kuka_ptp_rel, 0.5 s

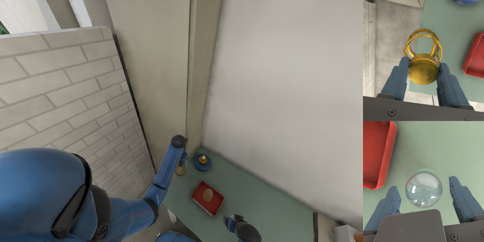R joints -9 -29 119 0 -69 1, 329 -180 75, 34 4 -94, 14 -99 0, 75. L joints -4 9 108 0 -114 169, 484 187 196, 5 0 -100, -26 -96 -1, 42. Torso joints 845. Base. Camera 107 30 927, 69 27 -68, 36 -93 0

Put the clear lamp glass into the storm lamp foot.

R: PTP_REL {A1 0.24, A2 2.31, A3 -6.35, A4 0.08, A5 3.91, A6 -0.22}
R: GRIP(64.0)
L: PTP_REL {A1 0.00, A2 -0.06, A3 0.11, A4 0.00, A5 -0.03, A6 0.00}
L: GRIP(32.5)
